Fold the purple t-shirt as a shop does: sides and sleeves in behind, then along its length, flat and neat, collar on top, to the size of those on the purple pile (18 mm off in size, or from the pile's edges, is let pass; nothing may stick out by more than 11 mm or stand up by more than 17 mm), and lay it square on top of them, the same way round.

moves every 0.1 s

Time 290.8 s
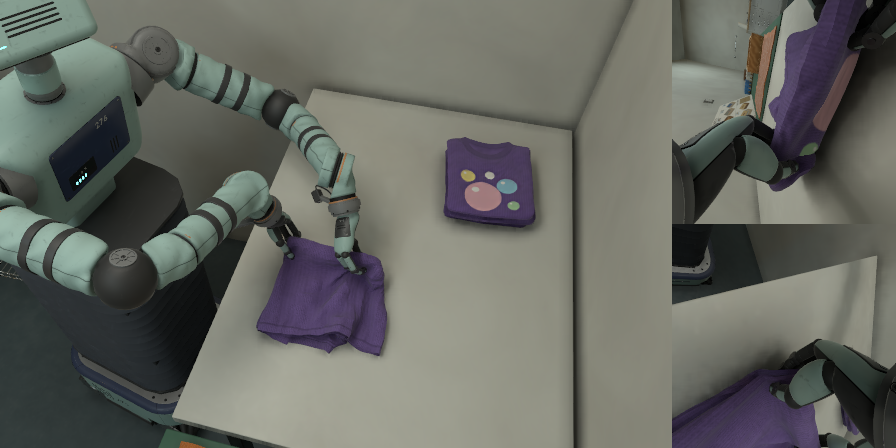C551 R479744425539577449522546586005t514533603i518549604m503552604e422679368 L514742416548586483526505597004t513469604i518452606m504452605e468718509

hold
hold
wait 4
R499498500t500510497 Lt502486495i498511496
R500497501t499504498i499497499m500500501 Lt501491497i499507497m500503498
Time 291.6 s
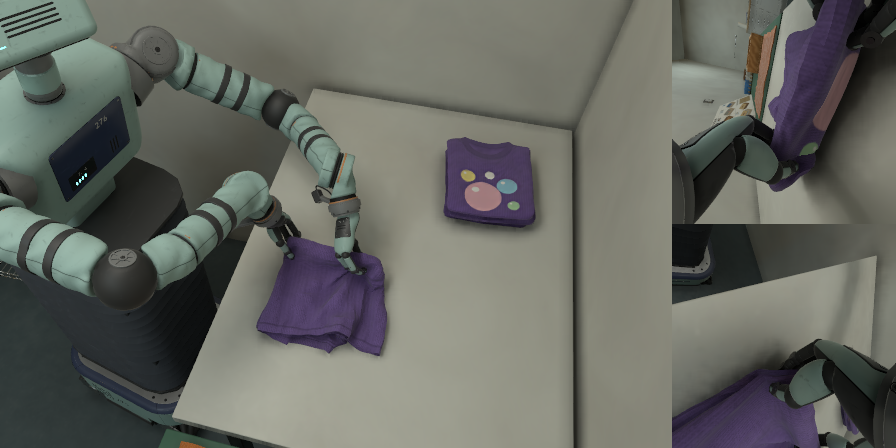C551 R479744425539577449522546586005t514533603i518549604m503552604e422679368 L514742416548586483526505597004t512469604i518452606m504452605e468718509

Rt499495501i500503501m500503502 L499498500500499501500t501500500i500499499m500498500
R499497502t498491501i500505501 L499498501t500504501i500497500m500497500
R499497502t499488502i500509501m500506501 L499498501t500508501i500493500m500493500
R500496502t499493501i500505500m500502500 L499498501t500505501i500496500m500496500
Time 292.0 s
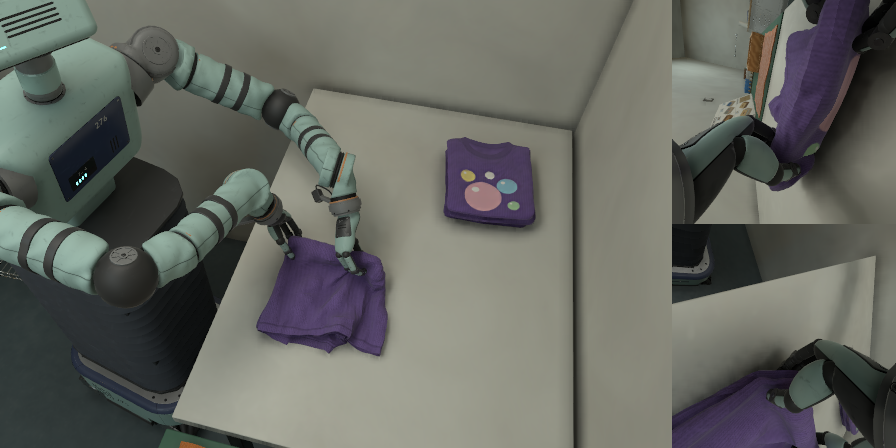C551 R480743426539577449522546586020t513523604i518556605m503556606e423678369 L514742417547587483525505597014t513474605i518447606m504447605e469718509

R500496503501500500500t500493500i500506500m500505500 L499498502t500508500i500493500m500494500
R500497503t500498500i500501500m500501500 L499498502t500502500i500499500m500499500
R500497503t500495500i500505500m500505500 L499498502t500506500i500495500m500494500
R500497504501500500500t500498500i500502500m500502500 L499498502500500501500t500501500i500499500m500498500
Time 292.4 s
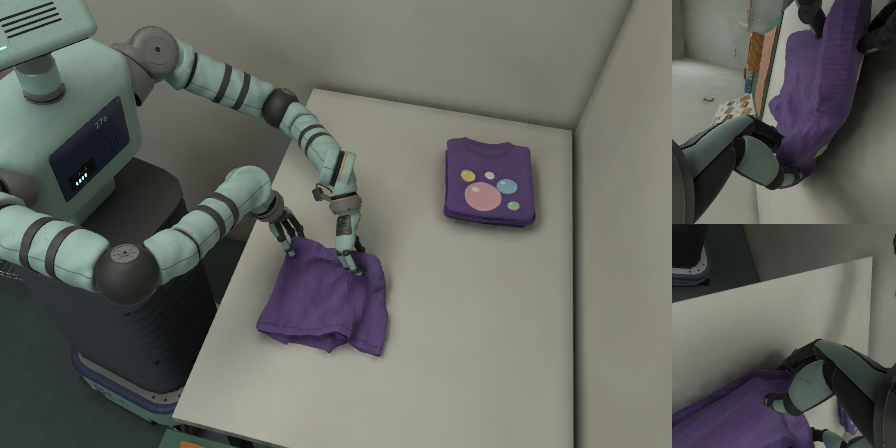C551 R480742428538578450522545587029t512518604i518560605m503560606e423678370 L514742418547587483525505597024t513479605i518442606m504442605e469718510

R500497505502500501500t500494500i500506500m500506500 L500498503501500501500t500506500i500494500m500493500
R500497505502501501500t500498500i500502500m500502500 L500498504502500501500t500501500i500499500m500499500
R500497506503501500500t500494500i500506500m500506500 L500497505502500501500t500506500i500494500m500494500
R501497507503501500500t500498500i500502500m500502500 L500497506502500501500t500501500i500499500m500499500
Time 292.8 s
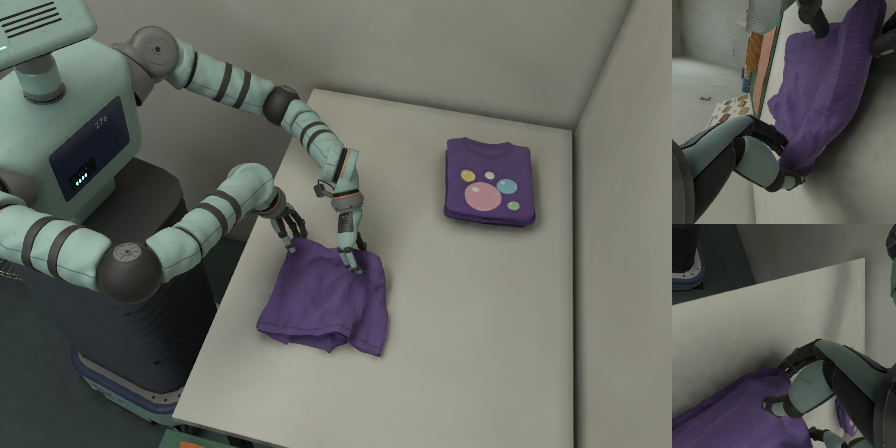C551 R481742430537579452522542588036t512515604i518564605m503564606e424679371 L515742420546588485525504597031t512482605i518439606m504438605e469717511

R501496507503501501500t500493500i500506500m500507500 L501496506502500501500t500507500i500494500m500494500
R500496506503500501500t500498500i500501500m500502500 L501496505502500501500t500501500i500499500m500499500
R500496504503500500500t500493500i500506500m500506500 L500496504502500501500t500506500i500494500m500494500
R500496503504501500500t500498500i500502500m500501500 L500496503502500501500t500501500i500499500m500499500
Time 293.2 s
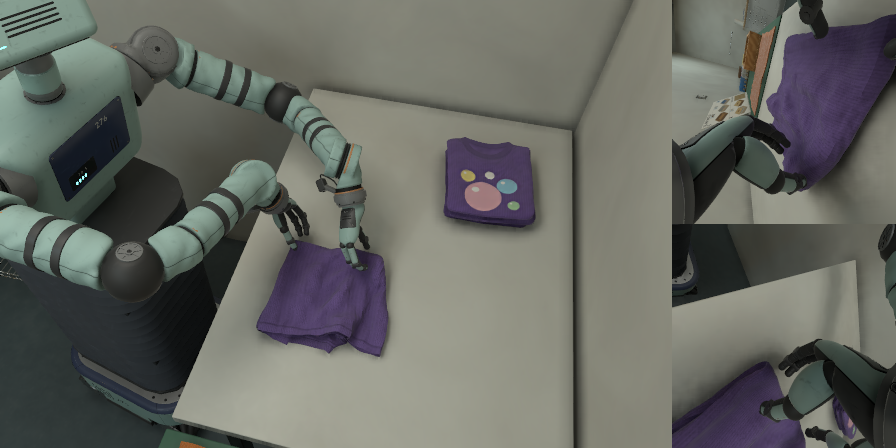C551 R482741433536582456523538590049t512509605i518570605m503570606e424680372 L516741422544589488525501597042t512488605i518434606m504433605e470715512

R500494501505501501500t500495500i500505500m500505500 L499494502503500502500t500507500i500494500m500494500
R499492499506501502500t501498500i500502500m500502500 L499492501503500503500t500502500i500499500m500499500
R499490499507501502500t501497500i500503500m500503500 L500490500503500504500t500505500i500495500m500495500
R499488499507501502500i500502500 L501487500503500504500t500502500i500498500m500498500
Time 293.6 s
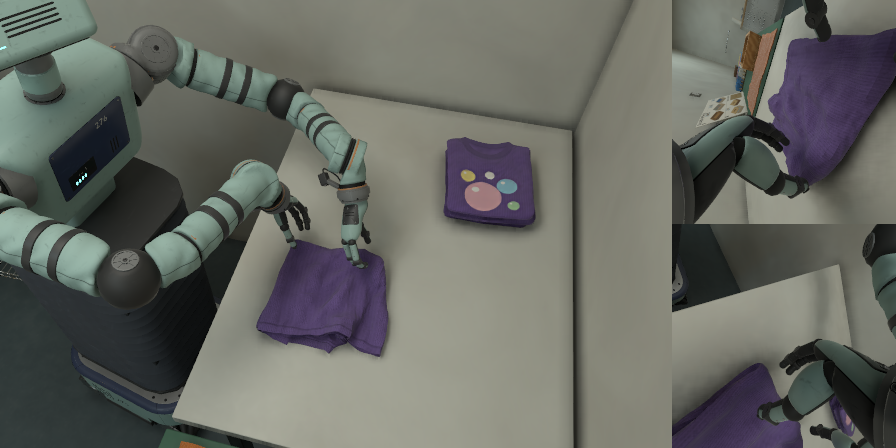C551 R482739434533587462523531592054t513506605i518573605m503573606e423681370 L516739423540591491525499597048t512491605i518431606m504430605e472712511

R499486499507501503500e497498494 L501486500503500503500t501504500i500496500m500497500
R499486499507501503500t500499500i500501500m500501500e498497495 L500486500503500503500m500498500
R499486500506501502500 L500485500503499503500
R499488499505501501500 L500487500502499503500
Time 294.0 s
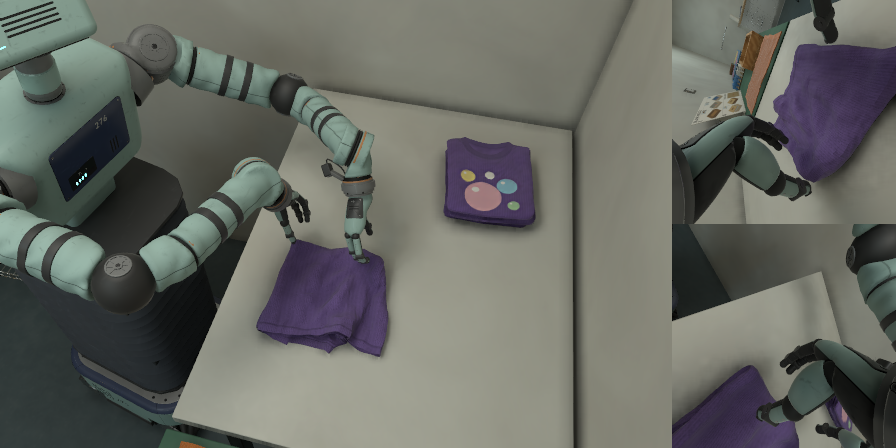C551 R482733434529591471524522595057t513505605i518574605m503574606e422680367 L517733423535594496524495597055t513495605i518427606m504427605e474707509

R499492499503501501500 L499491499
hold
hold
hold
B504501500
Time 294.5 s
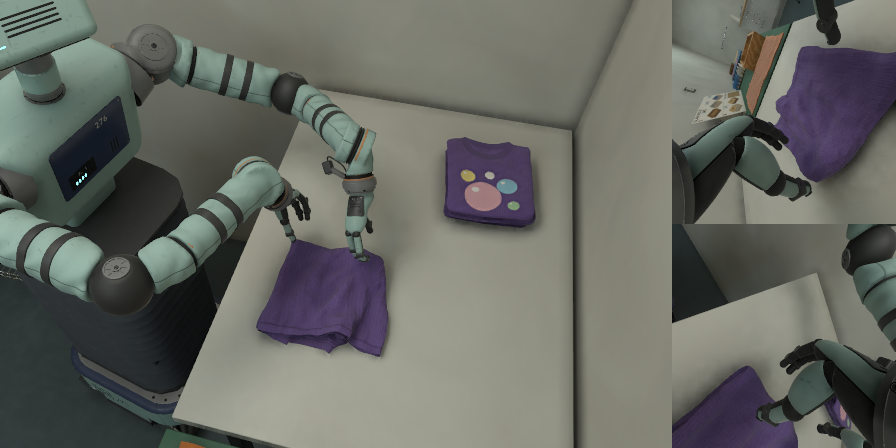C551 R482732434528592473524521595057t513504605i518574605m503574606e421680366 L517732423534594496524495597055t513495605i518427606m504427605e475705508

B515503500
B529506500
B539508500
B542509500
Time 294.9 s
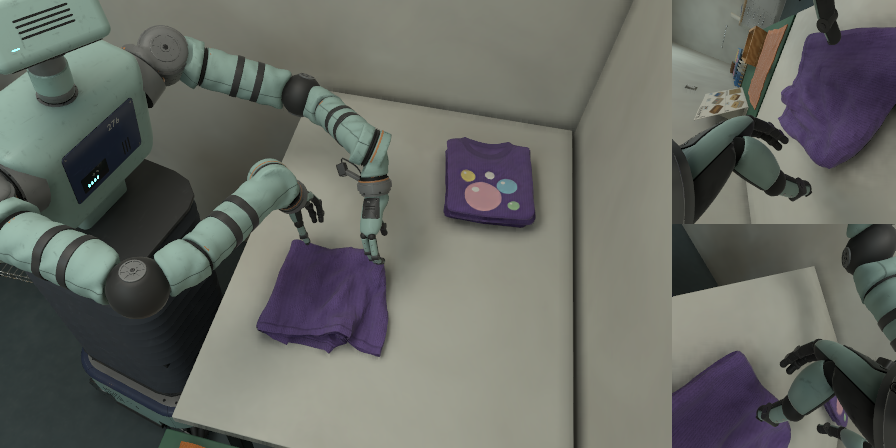C551 R492731431528592473524521595057t513504605i518574605m503574606e432680364 L527731420534594496524495597055t513495605i518427606m504427605e486706504

B539508500
R496496501500500499500 B528506500
R492494502 B513503500
hold
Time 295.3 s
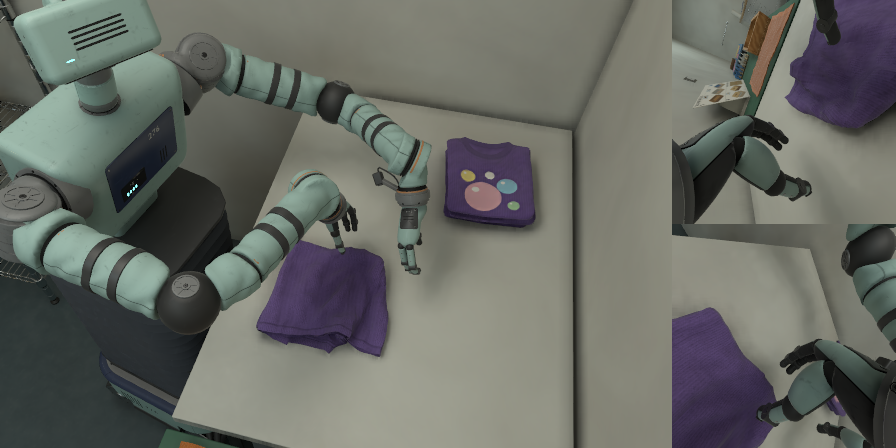C551 R507733427527592473524521595057t513504605i518574605m503574606e444680360 L541733417533594496524495597055t513495605i518427606m504427605e498705503

hold
hold
hold
hold
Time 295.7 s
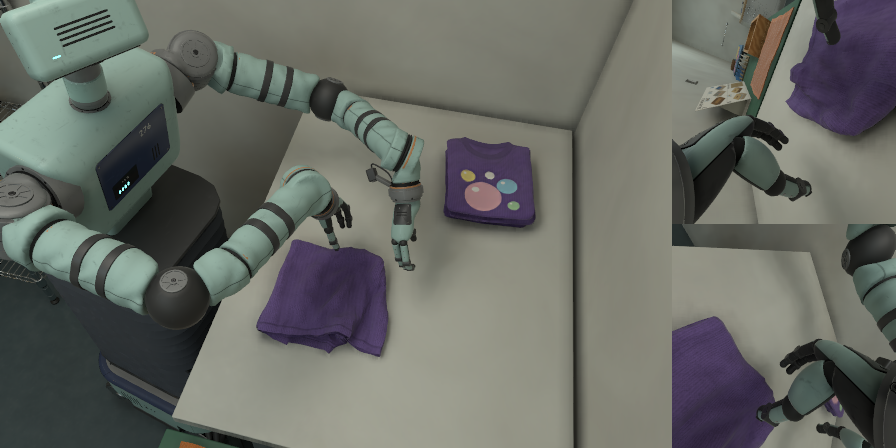C551 R504731428528592473524521595057t513504605i518574605m503574606e444680360 L539731417534594496524495597055t513495605i518427606m504427605e498705502

hold
hold
hold
hold
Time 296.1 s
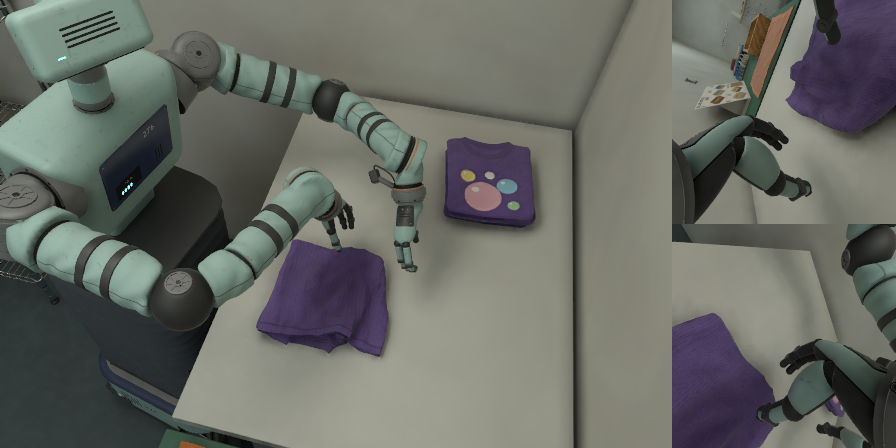C551 R505732428528592473524521595057t513504605i518574605m503574606e444680360 L539731417534594496524495597055t513495605i518427606m504427605e498705502

R495498495502500500500 L497499495500500501500
R491498491504500501500t500501500i500499500 L495499491
R489497488505500501500 L494498488500500502500t500498500i500501500m500501500
R487496488506500501500 L493498487t500500499
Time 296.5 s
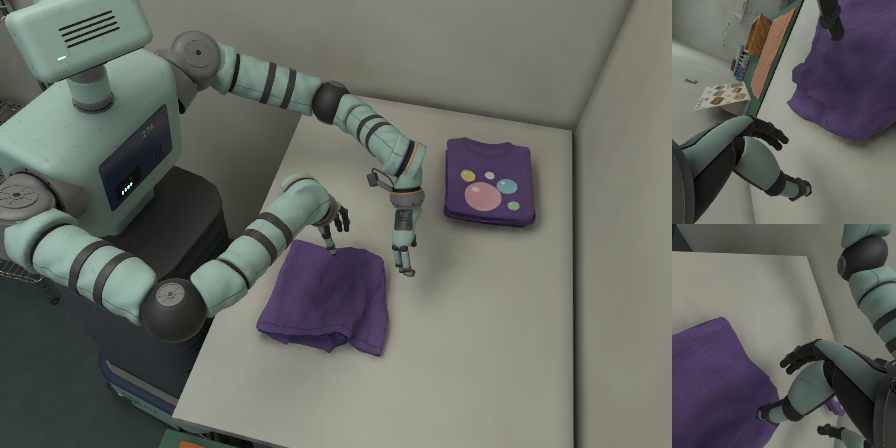C551 R502731425527593477524516596056t513505605i518574605m503574606e442681355 L538732414532595496524496597055t513495605i518427606m504427605e498705499

R485497487506500501500m500499500 L491498486500500502500t500498500
R485496486506500502500 L491498485501499503500t500493500i499505500m500504500
R485497484507500502500 L492498485501499503500t500499500i500499500m500501500
R484498483508500502500 L491498484500500502500t500495500i500502500m500502500
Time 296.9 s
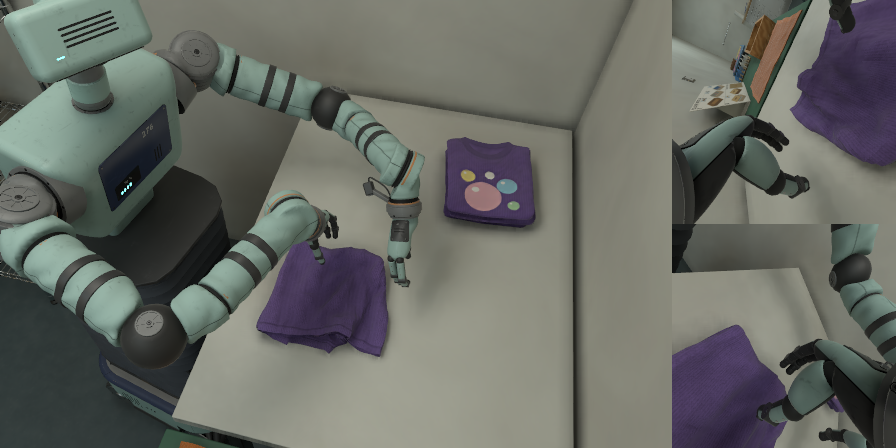C551 R496730419525596487524507597056t513505605i518573605m503573606e435685346 L535732408528596497524496597048t513490605i518430606m504429605e498704494

R483497483508500502500t500505500i500497500m500498499 L491499483500500503500t499502500i500500499m500500499
R483497482508500502500t500501500i500499500m500499500 L490499482500500503500t499500500i500501500m500501500
R483498481509500502500t500504500i500497500m500498500 L490498483500500503500t500501500i500501500
R483498481509501502500t499500500i500499500m501500500 L491499483500499503500t500499500i500502500m500502500
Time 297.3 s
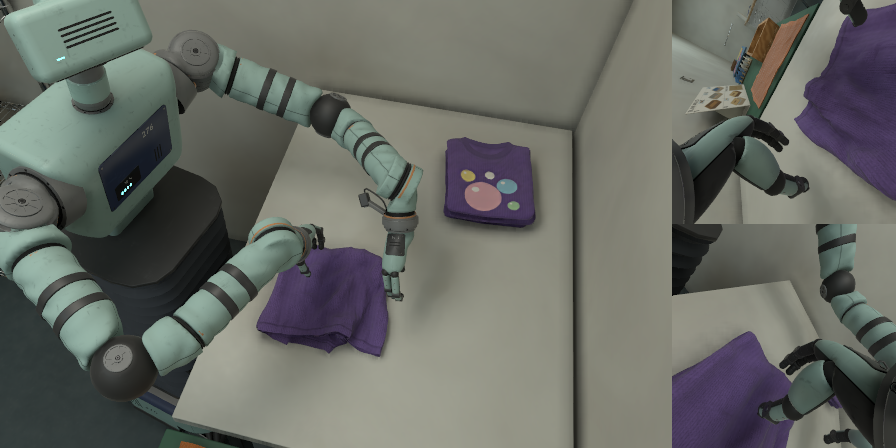C551 R489730411523597499524495597052t513508605i518572605m503572605e425689336 L531732400524597497524497597048t513491605i518430605m504430605e498703487

R483498480509501502500m500499500 L491499482500499504500t500496500i500503500m500501500
R483498480509500503500t500499500 L491499483500500504500t500499500i500502500m500502500
R483499480509500503500 L491500484500500503500t500497500i500502500
R484499480510500502500t500501500 L491500484500499503500t500493499i500505500m500504500
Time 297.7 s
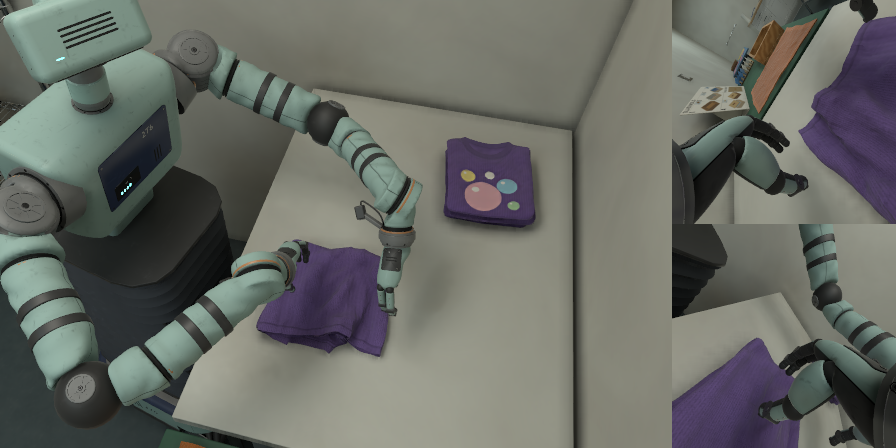C551 R483730404519598511525485596051t513508605i518571605m503571605e413694329 L528732393519598498524498597044t513489605i518433605m504432605e497702479

R485500480509500502500t500501500m500499500 L492502485500499504500t500499500i500502500m500501500
R486500481509500502500t500502500i500498500m500498500 L492503486500500505500t500494499i500505499m500503499
R486503482508499502500t500504500i500497500 L492505486500500505500t500502500i500499500m500501500
R487506482508499501500t500502500i500498500m500498500 L493508487500499504500i500499500
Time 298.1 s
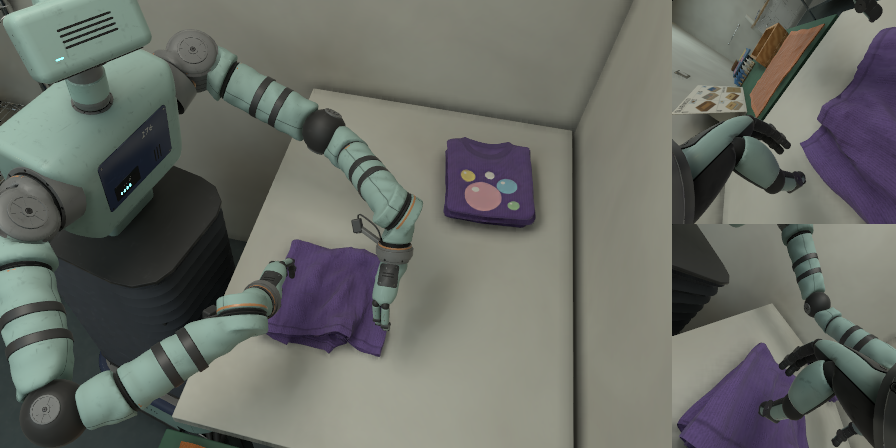C551 R475730394516595526525471592047t513509605i518569605m503570605e402698325 L524735385511599499523499597035t513484604i518437605m504435605e494701472

R488508483507499501500t500503500i500498500 L494509488501499503500
R489511484507499501500t500508499i500495499m500496499 L494509490501500503500t500501500m500501500
R490512485506499501500t500502500i500499500m500499500 L494510491500500504500
R491512487506500501500t500506500i500495500m500497500 L495510491500499503500m499500500
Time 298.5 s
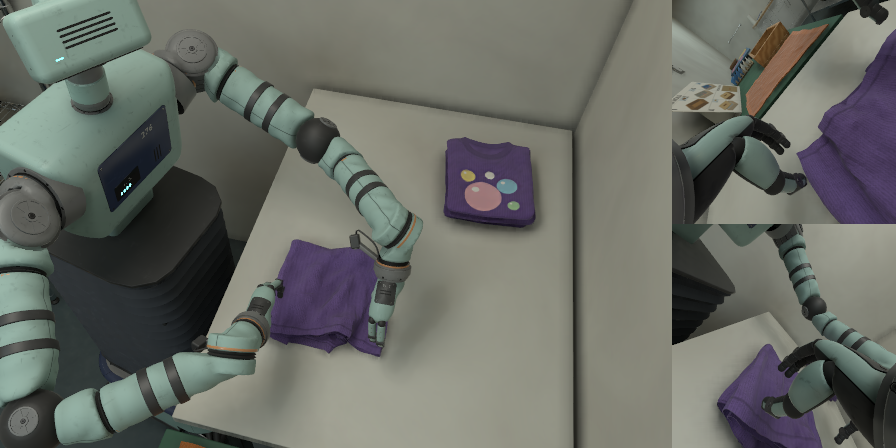C551 R471735386515592536525461589038t513515604i518565605m503567605e393703323 L522740379505600500522499597038t513486604i518435605m504435605e491701465

R491512488505500501500t500497500i500501500m500499500 L496508492500499503500t500499500i500501500m500501500
R492511489505500501500t500498500i500500501 L496508494500500503500i500501500m500499500
R494510491504499501500i500501500 L496507495500500502500t500495500i500503500m500501500
R495508492503499500500 L497506497500500501500t500499500i500501500m500500501
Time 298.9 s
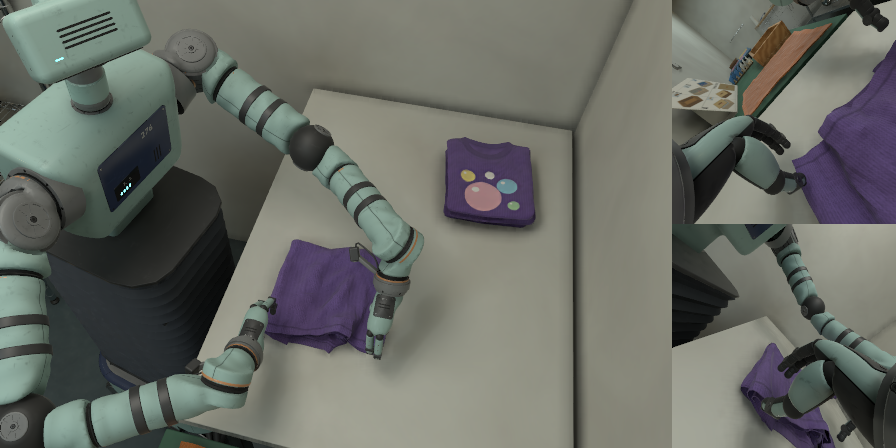C551 R468740382514589543525455586039t513514604i518566606m503566605e389706323 L521744376501600500522500598037t513486604i518436605m503435605e488701460

R497504496502500500500 L498503499500500501500m500501500
hold
hold
hold
hold
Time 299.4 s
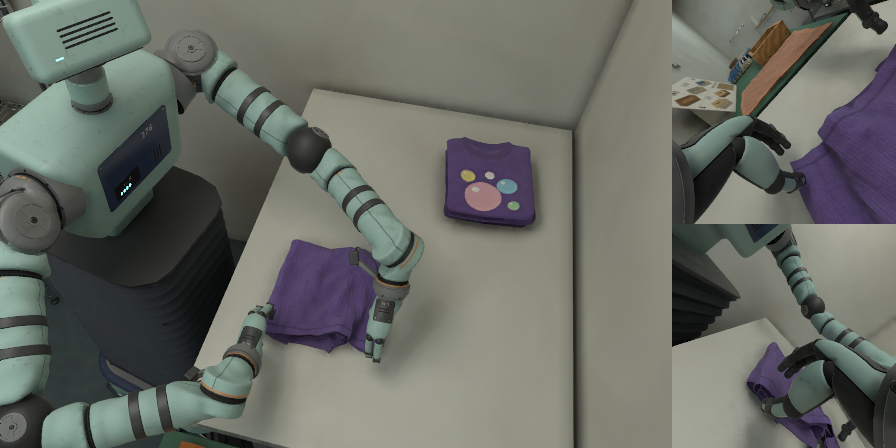C551 R467742380513588545525453585040t513513604i518565605m503566605e388707324 L520745375500600500522500598035t513485604i518437605m503436605e487700458

hold
L499498503
R500499502
L499498503
hold
